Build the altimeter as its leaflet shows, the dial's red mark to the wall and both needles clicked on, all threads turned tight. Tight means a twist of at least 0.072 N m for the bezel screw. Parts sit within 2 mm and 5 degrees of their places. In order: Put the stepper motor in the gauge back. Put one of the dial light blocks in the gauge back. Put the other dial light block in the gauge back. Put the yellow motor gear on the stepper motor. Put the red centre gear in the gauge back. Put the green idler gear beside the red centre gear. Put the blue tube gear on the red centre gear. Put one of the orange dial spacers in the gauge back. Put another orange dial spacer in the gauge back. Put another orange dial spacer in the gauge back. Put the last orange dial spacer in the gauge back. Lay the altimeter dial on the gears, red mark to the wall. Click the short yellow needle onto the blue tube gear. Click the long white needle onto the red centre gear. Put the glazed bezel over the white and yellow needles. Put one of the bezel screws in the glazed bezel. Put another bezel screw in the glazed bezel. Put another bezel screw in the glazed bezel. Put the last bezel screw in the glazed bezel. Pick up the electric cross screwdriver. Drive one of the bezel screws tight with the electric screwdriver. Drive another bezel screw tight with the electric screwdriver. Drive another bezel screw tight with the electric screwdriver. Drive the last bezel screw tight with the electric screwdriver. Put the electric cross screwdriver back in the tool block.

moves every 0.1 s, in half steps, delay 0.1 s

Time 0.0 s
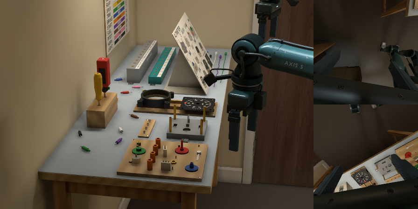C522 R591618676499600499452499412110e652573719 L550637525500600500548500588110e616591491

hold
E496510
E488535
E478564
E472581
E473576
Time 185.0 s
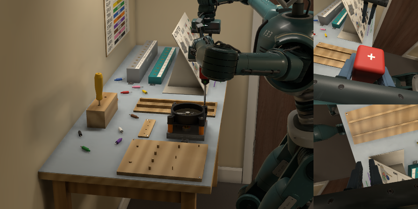C522 R546651751500600501401500517016e595603806 L543643698513549586599500485042e540606576

L498464498
L492452499498498500500e506478499
L462462503498490500500e503474506
L429492512500482500500e495486515
L407502516500478500500e489490520
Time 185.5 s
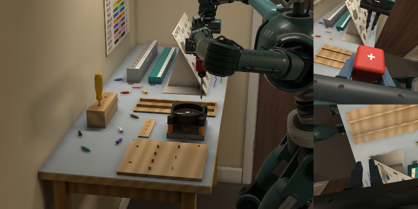C522 R546651751500600501401499517016e595603806 L540637698510550586599500489042e541603576

L407502516500478500500e488484524
L417500512498478500500e488484524
L429504510498482502500e490488522
L459512507500490502500
L486516502
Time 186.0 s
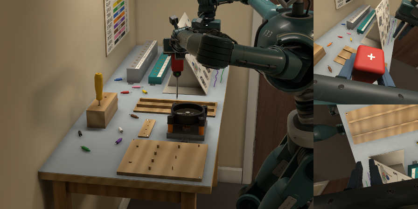C522 R546651751500600501401500517016e595603806 L515638703492550586600501508042e538600582

L500512500500498500500
hold
hold
hold
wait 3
L500502500
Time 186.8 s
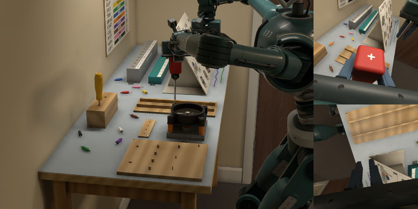C522 R546651751500600501401500517016e595603806 L514640703491550586600501510042e537600583

L500504502
hold
hold
hold
L500504500
L500508502
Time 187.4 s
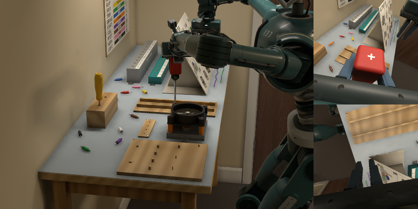C522 R546651751500600501401500517016e595603806 L514641703491550586600501510042e537600584

L502506502
hold
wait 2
L500506500
L500512500
hold
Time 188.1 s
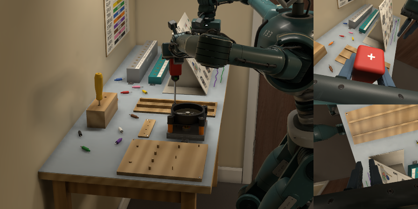C522 R546651751500600501401500517016e595603806 L515642703491550586600501510042e537600584

hold
hold
L500514500
hold
hold
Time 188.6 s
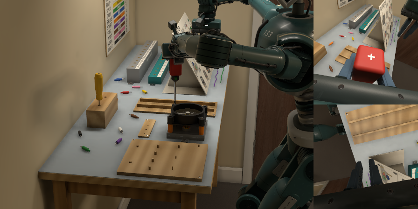C522 R546651751500600501401500517016e595603806 L515642703491550586600501510042e537600584

hold
hold
hold
L500514500
hold
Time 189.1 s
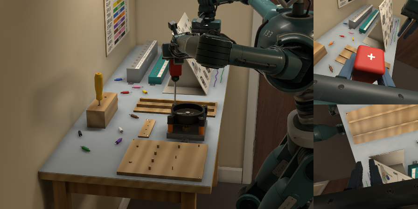C522 R546651751500600501401500517016e595603806 L515642703491550586600501510042e537600584

hold
hold
hold
L500514500
hold
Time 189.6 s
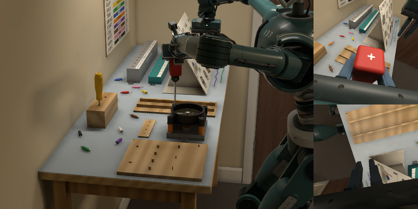C522 R546651751500600501401500517016e595603806 L515643703491550586600501510042e537600584

hold
hold
L500514500
hold
hold
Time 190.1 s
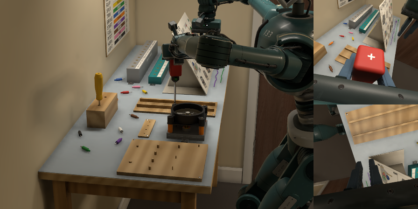C522 R546651751500600501401500517016e595603806 L515643703491550586600501510042e537601584

hold
L500514500
hold
hold
hold
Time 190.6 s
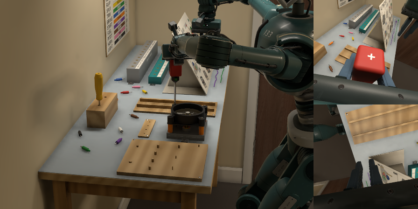C522 R546651751500600501401500517016e595603806 L515643703491550586600501510042e537601584

L500514500
hold
L500514500
hold
hold
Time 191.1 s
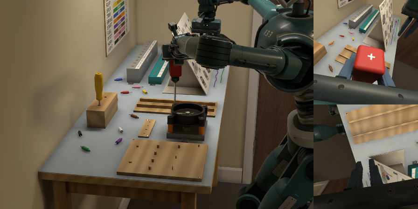C522 R546651751500600501401500517016e595603806 L515643703491550586600501510042e536601584

L500514500
hold
L500514500
hold
hold
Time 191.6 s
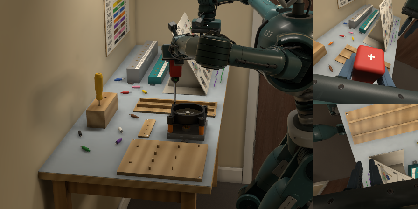C522 R546651751500600501401500517016e595603806 L515643703491550586600501510042e536601584

L500514500
hold
hold
hold
hold
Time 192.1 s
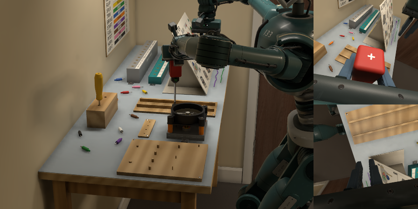C522 R546651751500600501401500517016e595603806 L515644703491549586599501510042e536601584

hold
hold
hold
L502514500
hold
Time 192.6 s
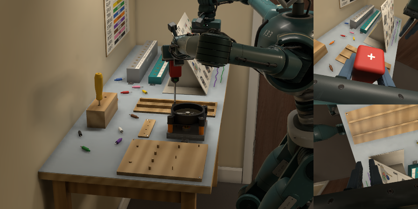C522 R546651751500600501401500517016e595603806 L514644703490549586599500512042e537599584

hold
hold
hold
hold
hold
Le491540495
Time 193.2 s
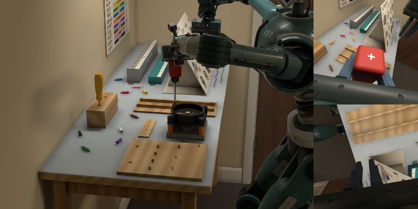C522 R546651751500600501401500517016e595603806 L514643703490549586599500511042e537600584

Le488562490
Le489564494
Le491568493
Le492568499
Le494570499
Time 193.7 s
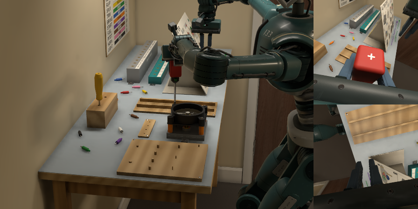C522 R546651751500600501401500517016e595603806 L515643703490549586599501511042e535612582

Re500500500 Le496568503
Le497568507
L502516498e499568508
Le502568510
L500514498e502560512
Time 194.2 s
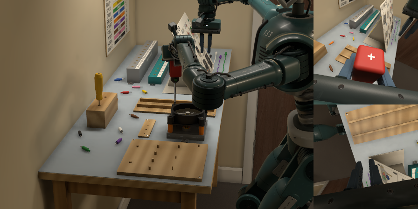C522 R546651751500600501401500517016e595603806 L515643703490549587599501511042e534629582

L499508496498500498500e502542510
L497500496500498498500e501524508
L499490496
L500478498
L500464498
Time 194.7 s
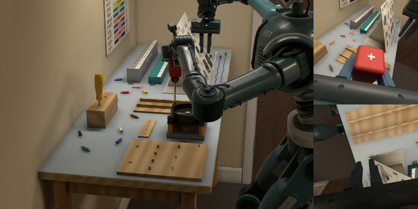C522 R546651751500600501401500517016e595603806 L514642703490549587599500512042e534638584

L490464504500496500500
L466478512500484500500
L442492518500472500500
L431500522500466500500
L429500523500464500500
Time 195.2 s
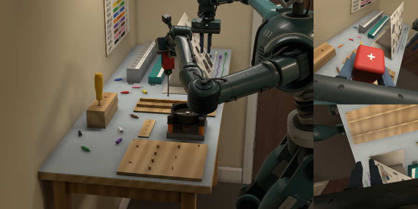C522 R546651751500600501401500517016e595603806 L505637706478549584597500526042e531634588

L427500523500462500500
L427498523500464500500
L426498521498464500500
L427500521500462500500
L428500521500462502500
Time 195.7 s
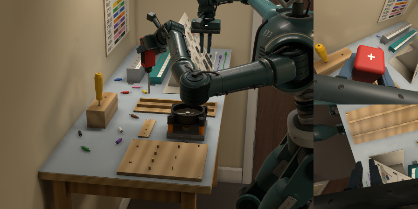C522 R546651751500600501401500517016e595603806 L485637712451550571582500557042e526633601

L428500521500464502500e488490557
L428500519500464500500e489484563
L428500519500464500500
L430500518500464500500
L430498518500464500500
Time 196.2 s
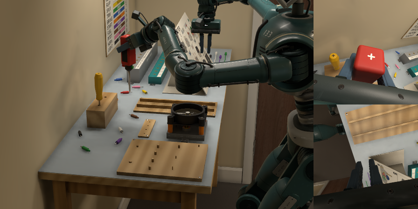C522 R546651751500600501401500517016e595603806 L465637718430550551558500581042e523630618

L432500520498464500500
L434500520498464500500
L436500517500464500500
L444502514500466500500
L457508511500476500500
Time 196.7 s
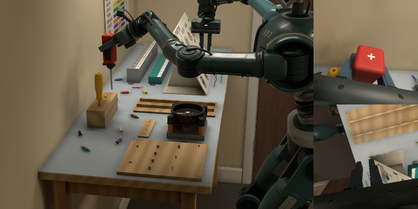C522 R546651751500600501401500517016e595603806 L448637723418550527531500595042e525626642

L471518509500486500500
L486528502
L496534501
L500530498
L502522500
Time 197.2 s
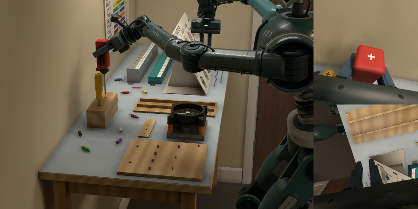C522 R546651751500600501401500517016e595603806 L441644725415550516519500598042e529626654

L502516500
L502516500
L500510500
hold
hold
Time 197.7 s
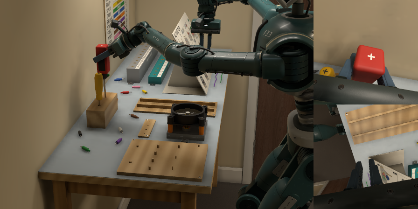C522 R546651751500600501401500517016e595603806 L441649725415550516519500598042e529629653

L502496500498498500500
hold
L502504500e500496498
L502526498e499508496
L502546498e501520496
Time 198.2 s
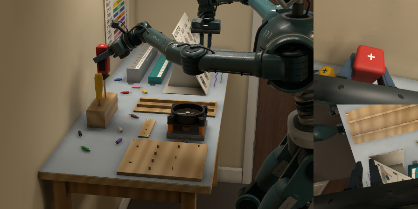C522 R546651751500600501401500517016e595603806 L441649725415550515518501598042e529628654

L502554498
L502550498
L500534498
L502520498
L502508498
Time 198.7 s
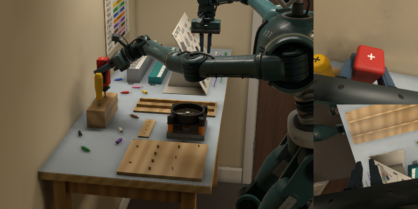C522 R546651751500600501401500517016e595603806 L441662725415550516518500598042e530634653

hold
hold
L500504498498500498524
hold
hold
hold
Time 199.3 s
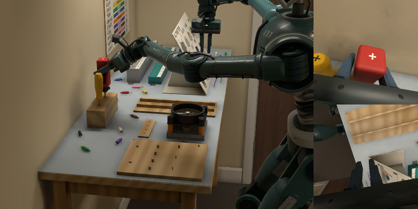C522 R546651751500600501401500517016e595603806 L441662724415550515518501598052e530635654

hold
hold
L506496501
L532480496
L557466488
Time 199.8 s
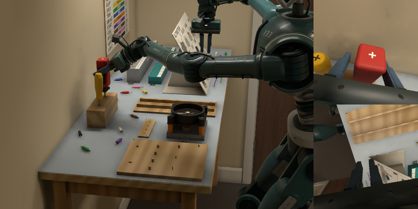C522 R546651751500600501401500517016e595603806 L441662724415550515518501598066e530635653

L566462482
L569464476e483492446
L569470464500500500500
L568476450
L568482437
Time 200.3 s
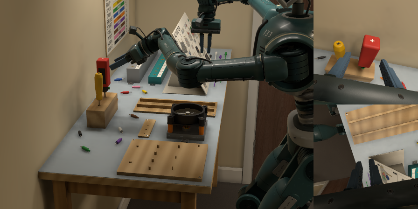C522 R546651751500600501401500517016e595603806 L459653719415550516519501598066e525634637

L568486433
L566488434e498502431
L560488439e500498441
L536494463e500496467
L510498488e501500492
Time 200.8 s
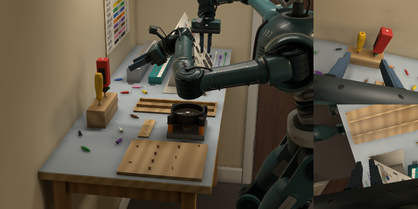C522 R546651751500600501401500517016e595603806 L478649701415550516519500598066e524636619

hold
hold
hold
hold
hold
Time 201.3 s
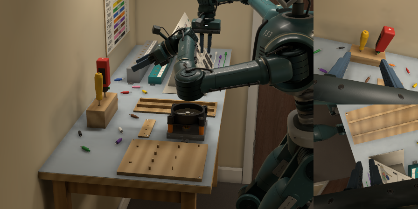C522 R546651751500600501401500517016e595603806 L479648700415550516518501598066e524636617

hold
hold
hold
hold
hold
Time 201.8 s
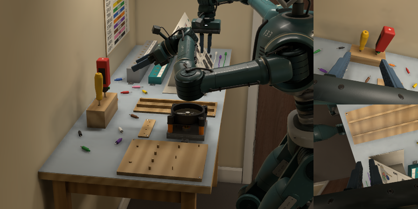C522 R546651751500600501401500517016e595603806 L479648700415550516518501598066e524636617

done
